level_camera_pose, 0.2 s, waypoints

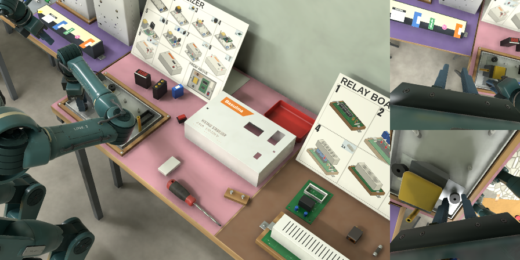R -374 1178 1127, 1 100 0, 1 0 -100, 30. L -494 1036 1290, 30 90 31, 74 -1 -67, 30. Base. Camera 1214, 0 76 65, 100 0 0
R406795532501600500501500400030 L376759573530590531574499433030 B500500500

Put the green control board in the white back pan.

R407789532501600500501500400030
